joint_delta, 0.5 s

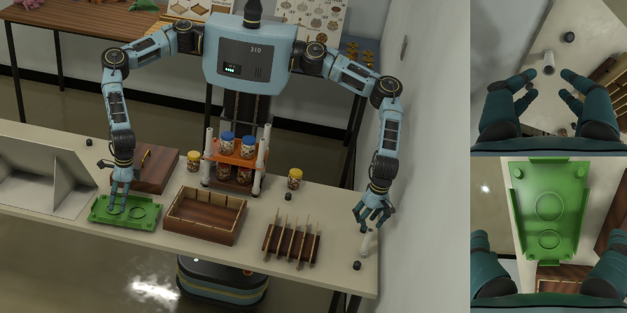R joints 74 48 -102 78 84 -65 -152, 514 -294 93, 0 0 -100, -100 -8 0, 112, tips 19 -90 116, 19 90 116, -19 90 116, -19 -90 117. L joints 57 76 -77 78 -94 70 -57, 439 516 134, 0 0 -100, 53 -85 0, 34, tips 18 25 131, 19 -25 131, -19 -25 131, -19 25 131. Torso joints 799. Base. Camera 1829 273 1247, -82 -13 -56, -21 97 9

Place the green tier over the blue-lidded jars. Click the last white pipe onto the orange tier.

R442448486413497566480500t500501500i500500500m500500500r500500500 L430410477377505399464501i500500500m500500500r500500500 B500500500
